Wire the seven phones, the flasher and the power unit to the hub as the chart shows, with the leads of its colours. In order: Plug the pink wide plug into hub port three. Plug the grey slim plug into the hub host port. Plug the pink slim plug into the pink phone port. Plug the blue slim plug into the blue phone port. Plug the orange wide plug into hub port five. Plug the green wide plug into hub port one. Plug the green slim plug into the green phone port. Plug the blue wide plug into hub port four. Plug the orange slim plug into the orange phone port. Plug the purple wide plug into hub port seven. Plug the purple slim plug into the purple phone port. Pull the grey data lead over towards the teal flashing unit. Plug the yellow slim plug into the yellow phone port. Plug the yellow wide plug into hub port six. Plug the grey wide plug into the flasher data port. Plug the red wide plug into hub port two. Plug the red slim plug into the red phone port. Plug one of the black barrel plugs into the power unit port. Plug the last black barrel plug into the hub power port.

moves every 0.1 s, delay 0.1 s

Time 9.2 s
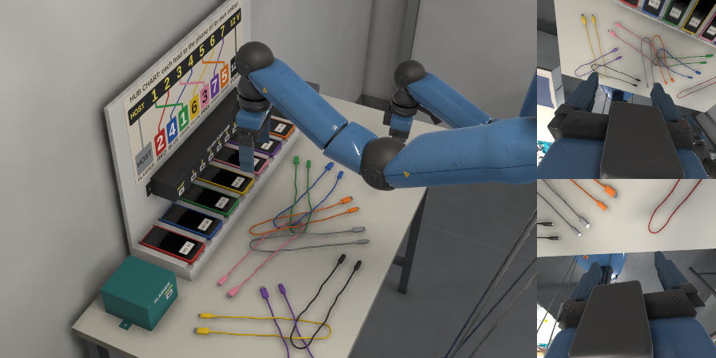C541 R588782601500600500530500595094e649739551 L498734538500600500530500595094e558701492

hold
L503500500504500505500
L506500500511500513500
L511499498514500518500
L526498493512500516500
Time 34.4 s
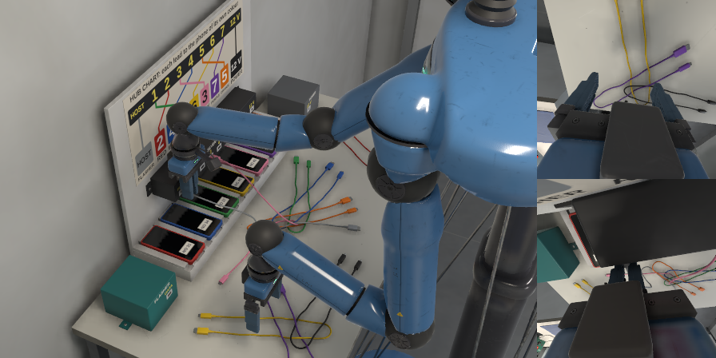C541 R456791569501600500543500590011e535733562 L503806490500600500544500590094e571764452

R492500504
hold
hold
hold
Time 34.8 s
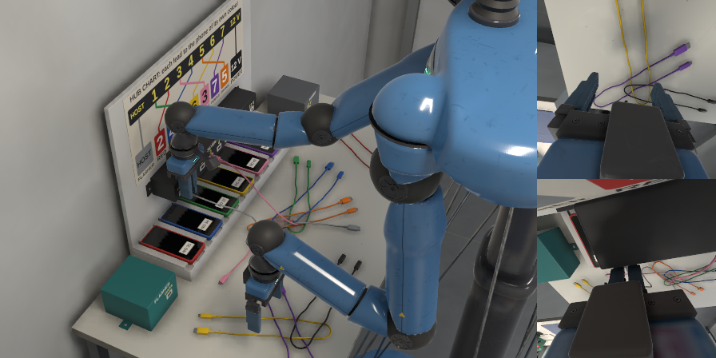C541 R456791569501600500543500590011e534732562 L503806489500600500544500590094e571764452

hold
R493500503501500502500
R492500504501500503500
R490500505502500504500
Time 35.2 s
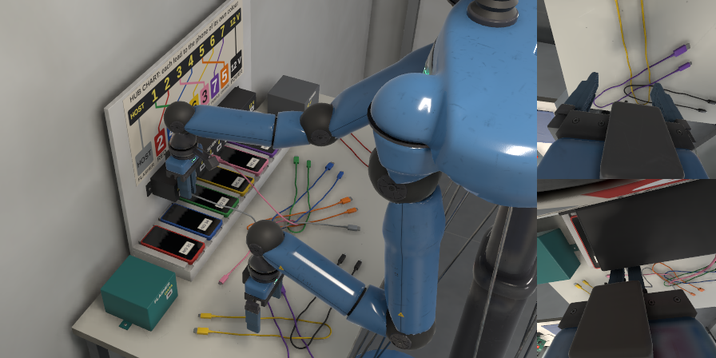C541 R455791569501600500543500590011e534731562 L503806489500600500544500590094e571764452

R488501506502500504500
R487500506
R488500506
R494500503500500502500
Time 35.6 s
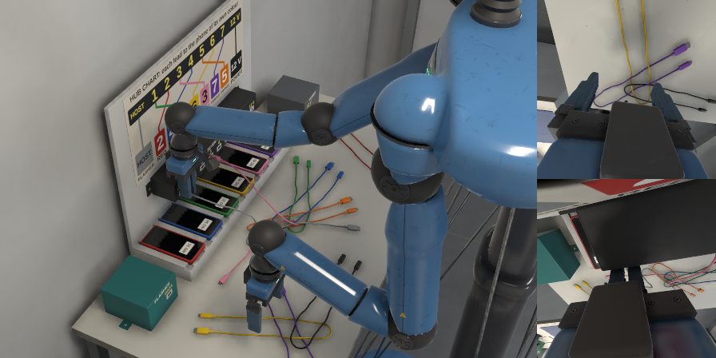C541 R455791569500600501543499590011e534731562 L504806489499600500544500590094e572764452

R500500500499500500500
R501499499
hold
hold
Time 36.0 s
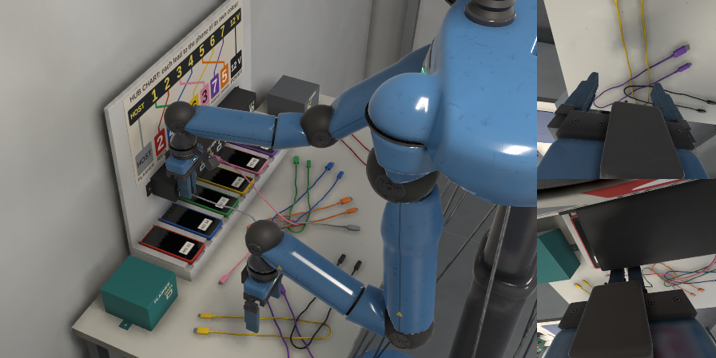C541 R455791569501600500543500590011e535733562 L503806490500600500544500590094e571764452

hold
R494500503501500502500
R490500505502500503500
R487500506502500504500
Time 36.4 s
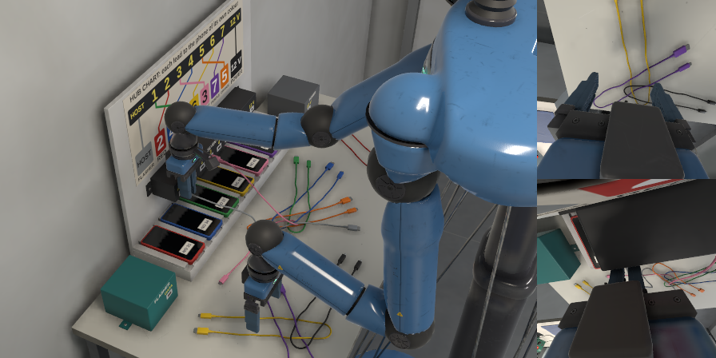C541 R455791569500600500543500590011e534732562 L503806490500600500544500590094e571764452

R485501507502500505500
hold
R487500507501500504500
R493500503500500502500
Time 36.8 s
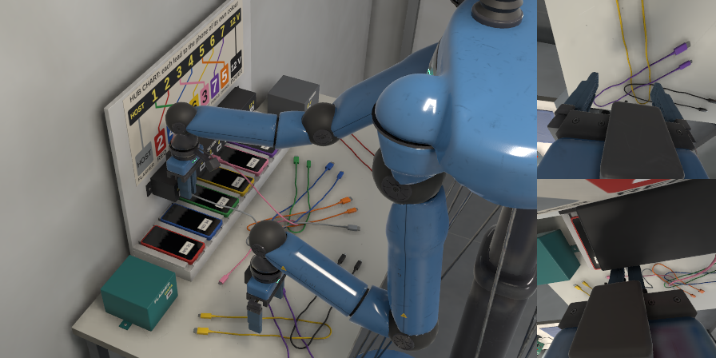C541 R455791569499600501543499590011e534731562 L504806489499600500544500590094e572764452

R500499500500500500500
R501499499500500500500
hold
hold
